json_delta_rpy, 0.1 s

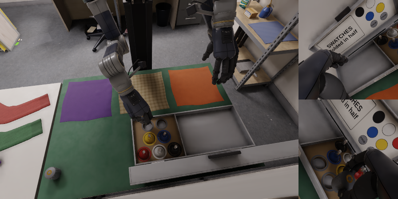R 539 -52 103, 7 4 -100, 85 52 8, 33, tips 15 21 124, 24 70 125, 6 69 125, -10 43 56, -22 42 51. L 458 211 254, 0 0 -100, -100 0 0, 96, tips 15 12 123, 21 -106 124, 4 -106 125, -13 -107 122, -28 -104 102. Base. Camera 798 -57 638, -53 7 -84, 14 99 -1

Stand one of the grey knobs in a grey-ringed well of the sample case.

{"right": {"position": {"x": 1.2, "y": 14.2, "z": -1.0}, "rotation": {"roll": 0.2, "pitch": 0.1, "yaw": 1.3}, "grip": 0.19}}
